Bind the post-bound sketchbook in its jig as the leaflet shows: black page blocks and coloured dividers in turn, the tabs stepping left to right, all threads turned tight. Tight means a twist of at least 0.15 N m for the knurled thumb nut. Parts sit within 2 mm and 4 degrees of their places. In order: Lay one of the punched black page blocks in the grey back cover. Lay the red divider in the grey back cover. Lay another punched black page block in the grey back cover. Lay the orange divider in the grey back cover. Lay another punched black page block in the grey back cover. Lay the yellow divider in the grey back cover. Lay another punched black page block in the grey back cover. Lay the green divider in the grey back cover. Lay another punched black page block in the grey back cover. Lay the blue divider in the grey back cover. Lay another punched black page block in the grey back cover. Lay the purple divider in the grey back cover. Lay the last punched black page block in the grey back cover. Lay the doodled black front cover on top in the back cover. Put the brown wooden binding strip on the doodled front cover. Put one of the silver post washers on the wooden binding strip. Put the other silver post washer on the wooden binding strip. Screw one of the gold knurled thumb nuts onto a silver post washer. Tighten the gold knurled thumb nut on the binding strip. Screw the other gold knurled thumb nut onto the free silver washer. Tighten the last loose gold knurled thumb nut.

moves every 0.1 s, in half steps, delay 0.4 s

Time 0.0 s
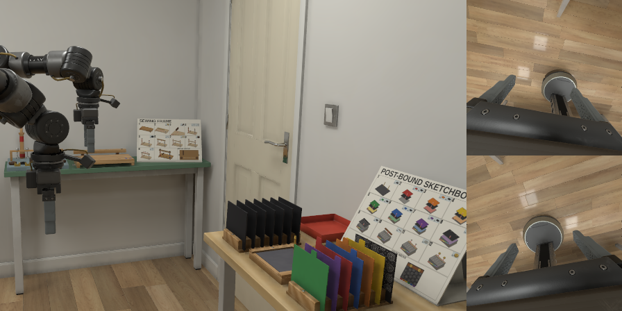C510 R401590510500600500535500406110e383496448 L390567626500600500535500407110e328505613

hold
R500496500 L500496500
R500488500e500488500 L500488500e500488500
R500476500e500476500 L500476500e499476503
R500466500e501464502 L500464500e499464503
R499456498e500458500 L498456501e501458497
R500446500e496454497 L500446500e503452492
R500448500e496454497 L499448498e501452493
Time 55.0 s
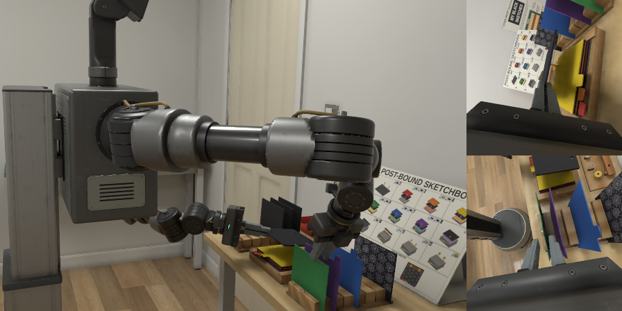C510 R553609517479587545592502539019e541530431 L531617585598512487487599494003e421616641

L500526500
L500512500
hold
hold
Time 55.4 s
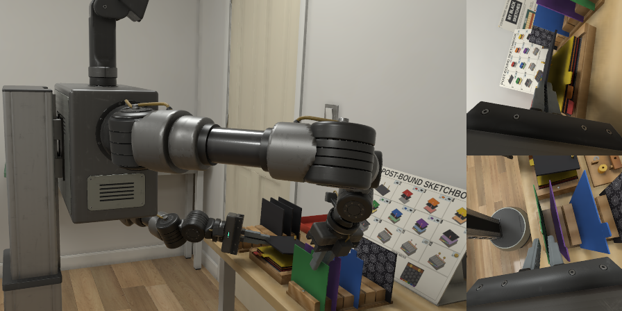C510 R553613517479587545592502540009e541533432 L531623585598512487487599494003e420617640

hold
R498484501 L500500500500500500510
R500462500 L500500500500500500507
R500434500
R501412502e493452494
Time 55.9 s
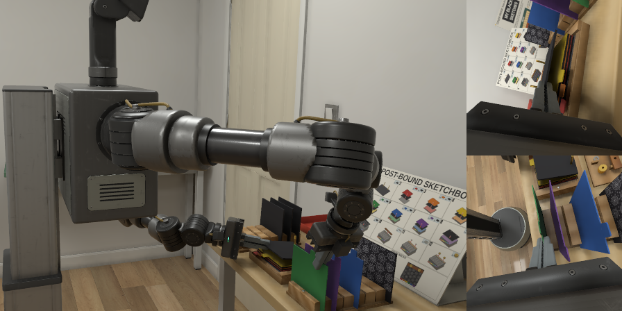C510 R553613517479587545592502540001e541533432 L531626585598513487486599494003e419617640

R499398503e491444495
R497398504502500499500e489448494
R494410511504500494500
R488430521505500487500 L498498501
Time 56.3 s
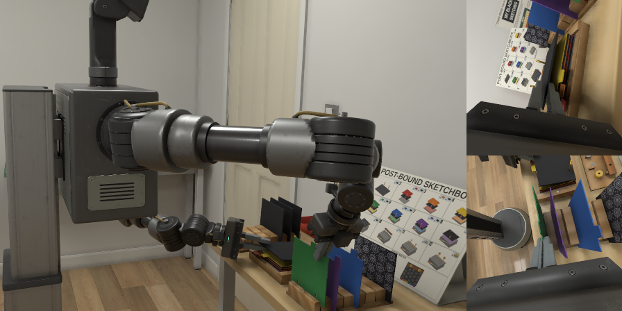C510 R553608517479587545592502540001e540530431 L531626585598514487486599494011e419617640

R477458535509500478500 L489498501
R469482548513500472500 L478500499500500500510e488498508
R466500554513500467500 L463498497
R465506558514500465500 L456492501498500505500
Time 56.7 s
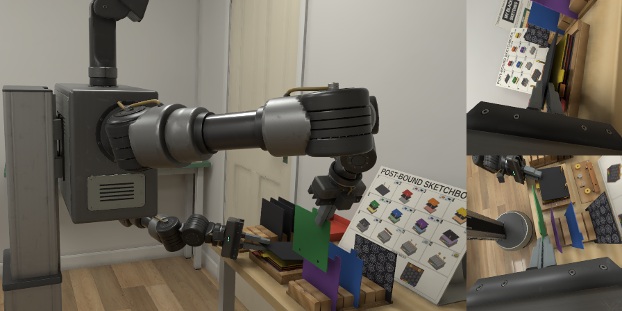C510 R553585518481586546592500539001e538519430 L531626585598513487486599494010e419617640

R466508560516500464500 L459482511495500513500
R464510559516500464500 L467468524491500519500
R465510558516500464500e526506550 L478456533489500527500
R469512556515500466500 L485450538486500531500
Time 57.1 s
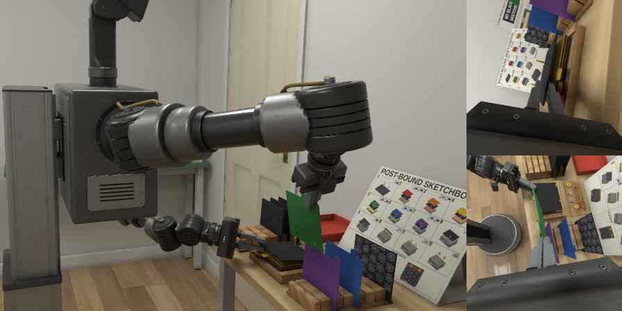C510 R547580527498585553590479538001e538518429 L527625585598513487486599494020e417617641

R478510541510500475500 L492460530490500525500
R488508526506500484500 L496476520494500516500
R492504517506500489500 L497482512496502511500
R491504513505500491500e508502521 L496482511496502511500
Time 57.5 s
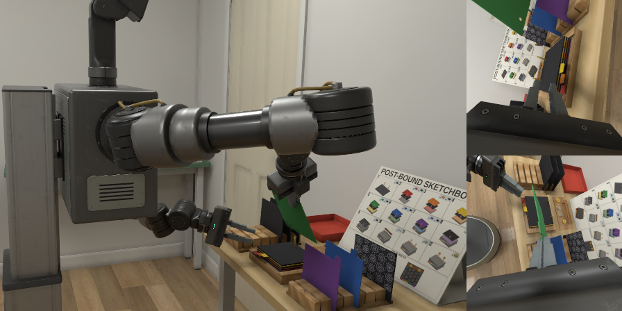C510 R540582539519576562580452534001e542520437 L519620588595526486472595488020e414613649

R487506519505498491500e506480532 L497484512496500511500
R480508527505494491500e501436548 L496484511495500509500
R488506521505498491500e488392563 L495484513496500511500
R501506515507502486500e486402569 L493476514493502514500
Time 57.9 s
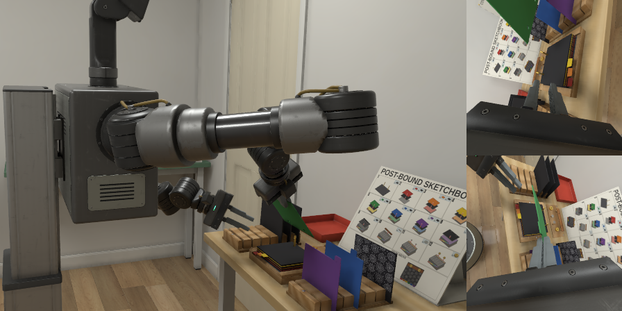C510 R536584546530569566573439531001e546522447 L518613593591538484460590483020e418602660

R503514516509504481500e501470564 L491470519491502518500
R500522524508502479500 L492468526491500522500
R497524526509500481500 L495474527493500523500
R499522521508498485500 L498482525496500520500
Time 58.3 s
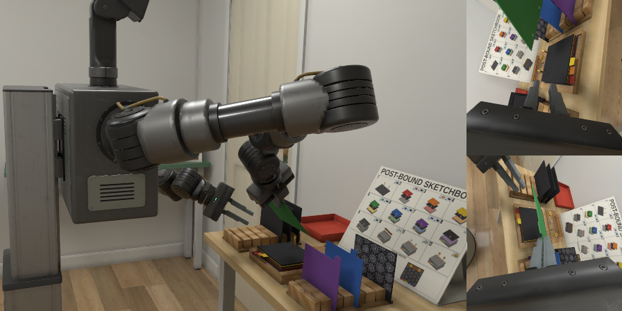C510 R533585551532564569568433530001e546509457 L517610596588544483453586480020e423591668

R501520515507500488500e514624460 L498488519494500516500
R501516515506500489500e502632457 L499490516495500513500
R500516518506498489500e489656443 L500490518495500513500
R502516519507498488500 L502490519495500513500
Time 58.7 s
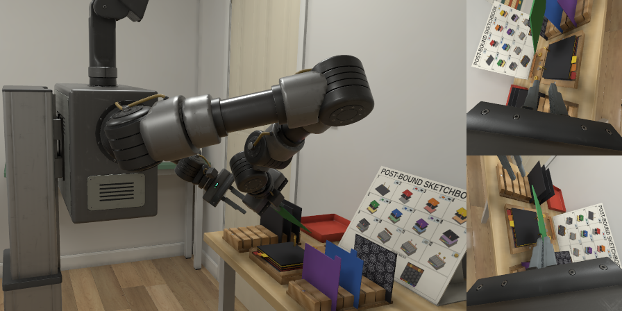C510 R533588555541556572559424526001e549513466 L516604600583552480444579476020e435563679

R509516514507500488500 L503490516495500513500
R508516512507500488500 L505494515497500512500
R510516511507500486500e416672471 L508498521497500512500
R512518512507500486500e414642487 L509500524494500511500
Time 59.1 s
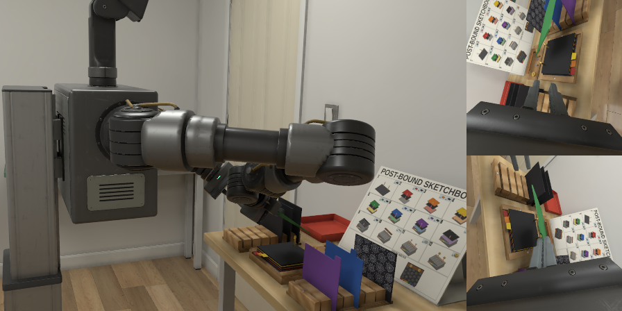C510 R533594559546549574551417522001e550541458 L515601605577560478436571472020e438550681

R515518513507502486500 L508500523493500512500
R511520515507502488500 L508500523495500513500
R512526516508502485500 L513500527494500516500
R513538523511500477500 L522504543491500524500
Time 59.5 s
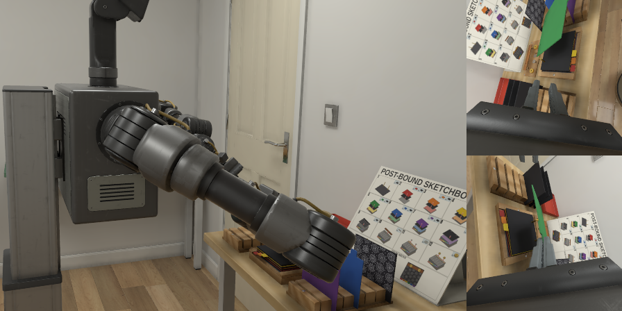C510 R534598562549542576544412520001e537579449 L517599609571567476429564470020e439544682

R512548525513500472500 L531506561488500530500
R509548520512500474500 L534506568486500535500
R505538511509502478500 L535506570484500536500
R500526504508500483500 L533506566484500536500
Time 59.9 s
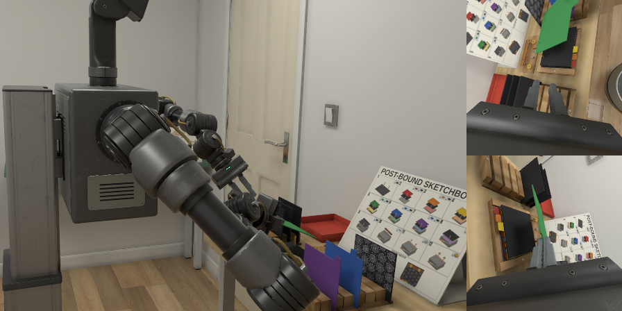C510 R536603565554534577536408516001e523598450 L519600614564572473424555467020e437540683

R498518501506500489500 L531504565486500535500
L529504562488500535500
R498504501 L528502555488500530500
L522502543491500524500
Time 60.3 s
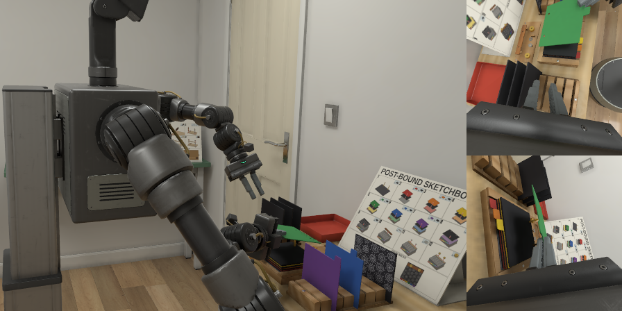C510 R538613568558519579519402509001e511609451 L525601628545582465413532463020e441536681

R500500500 L514500529494500516500
L506500513
L502500504
hold
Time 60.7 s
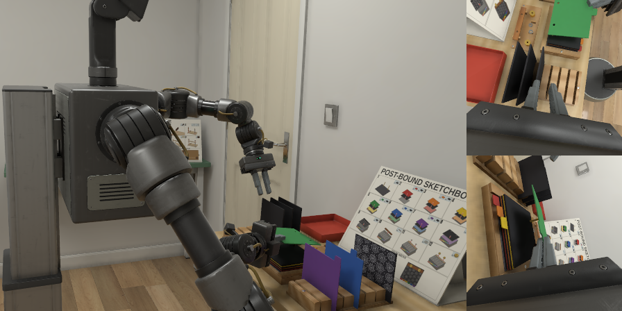C510 R538615569559514579514401506001e509611451 L532602641524586456408506461020e453532675

hold
hold
hold
hold
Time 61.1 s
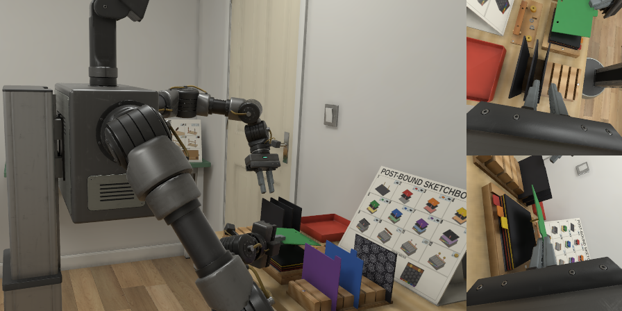C510 R538615569559514579514401506001e509611451 L533602644518586453408498461020e459530671

R497502499502500499500 L498514501
R497504499 L498532501500498500500
R497510499501500497500 L499548498
R498514501 L499550498
R498522501 L499538498
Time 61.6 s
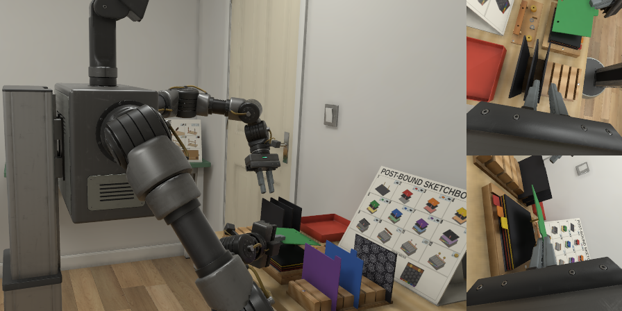C510 R538615569559514579514401506001e509611451 L534602644518587453408498461020e459530671

R500530500 L500518500500500500480
R499534498501500502500 L500506500
R499534498499500503500
R500522500
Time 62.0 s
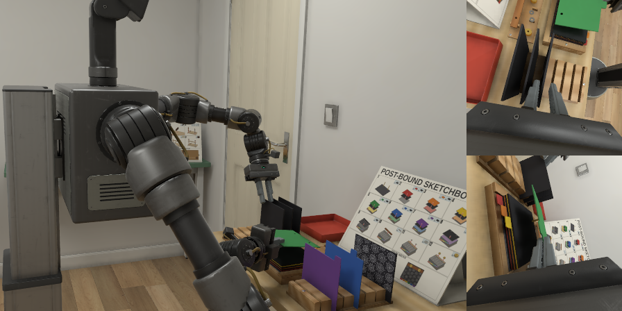C510 R538618569559512580513401506001e508611451 L533612644518587453408498460020e459535671

R500510500
hold
hold
hold
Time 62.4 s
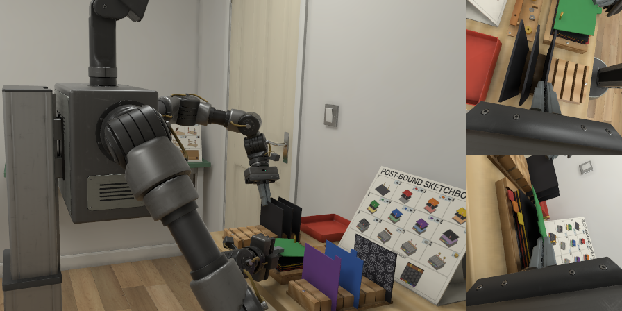C510 R537625568559513580514401506001e506613451 L533613644518587453408498460003e460537671

R500498500500500500510 L500482500
R500498500500500500508 L500462500
L500432500
L500412500
L501396497e494438501
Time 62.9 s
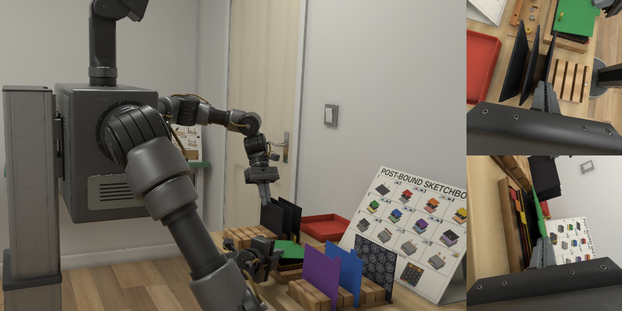C510 R537625568559513579514401506001e506613451 L533613644518587453408498460003e460537671

L500396496501500497500e490432498
L498408486504500494500e482446504
R499500498 L497432470505500487500
R492500493 L496462453509502478500
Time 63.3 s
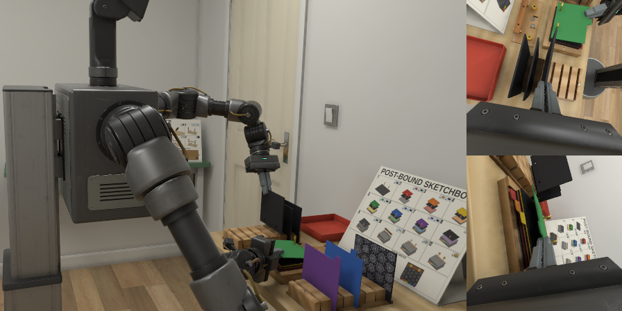C510 R538625569559514579514401506001e506613451 L533601645519587454408498460003e459530671

R482500486500500500512 L493484439512502470500
R474496477499500503500 L493498428512500465500
R469492468498500505500e490498474 L493504424512500465500
R478482462494500511500e503486468 L495506423514500465500
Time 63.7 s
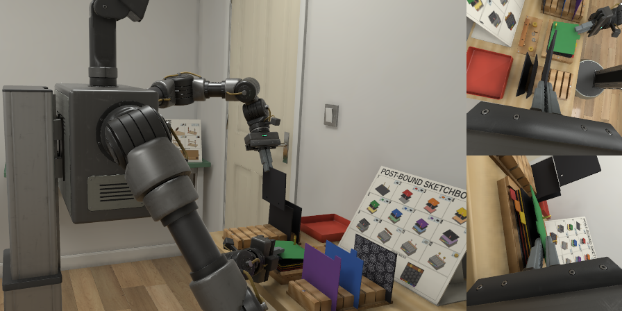C510 R538625568559513580514401506007e506613451 L533582641523587456408504460003e455519673

R492470460493500519500e519472465 L495510423514500465500
R508456461489500527500 L496512425513502463500
R516450464487500533500 L496516427514502465500
R520450466487500533500 L498516435513500467500
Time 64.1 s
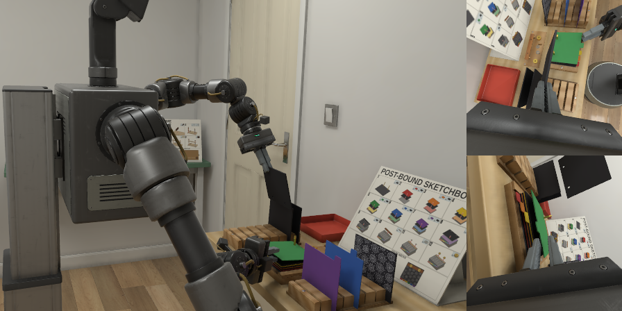C510 R533624564559515579516402507020e503613447 L532580627543583465412529462003e447524678

R517454470488498530500 L499516441511500471500
R515458471489498527500 L500516447510500473500e533530485
R513460472490500525500 L500520458510500475500
R513464472489500523500e583338498 L498522463509502478500
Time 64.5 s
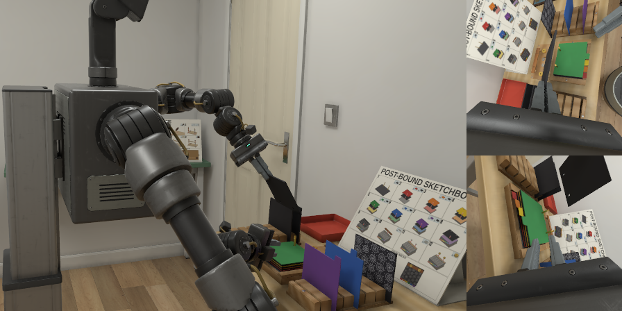C510 R533616556555532578534407514019e512604439 L531583611563573473423555467003e448529678

R515468471489500523500e564350505 L497526466509502478500
R520476471489500523500e542372509 L499528470509500476500
R523482474487500524500e532390507 L498534472509500476500
R525484477487500524500 L500534476508500479500
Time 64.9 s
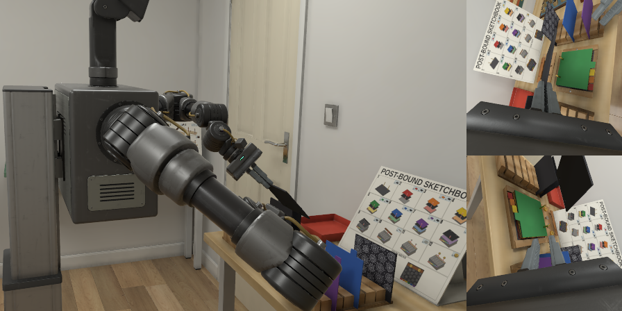C510 R536607550547547575551416521019e532576434 L531587600577561479436571472003e455536674

R526488479489500523500 L499532478508500479500
R525496484490500520500 L499530483506500480500
R528500485491500519500 L499530489507500481500
R526500485492500517500 L504528489509500481500
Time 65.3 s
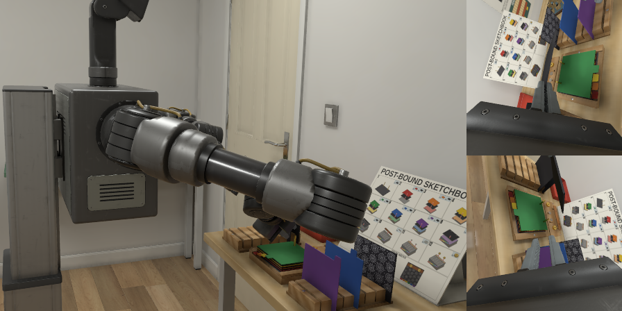C510 R540601544539559571563427526019e541551434 L531593593585549482448582478003e455554672

R535502481491500522500 L505536487509498476500
R549506477487500528500 L504548485511498471500
R558506473485500534500 L503550488512498470500
R560506472486500535500 L500544491512498474500
